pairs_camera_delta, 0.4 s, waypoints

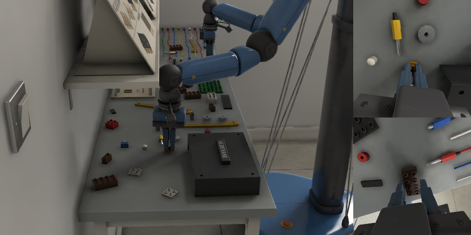R 151 -283 2218, 1 91 42, 15 -42 90, 32. L -21 87 1486, 0 91 42, 99 5 -11, 8. Base. Camera 1505, -1 -91 -42

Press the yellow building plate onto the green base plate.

L: position x=+14 y=-65 z=+23 rotation rx=-0.4 ry=-2.1 rz=+5.1 grip=-8 | base forward=+0 left=+0 turn_left=+0.0
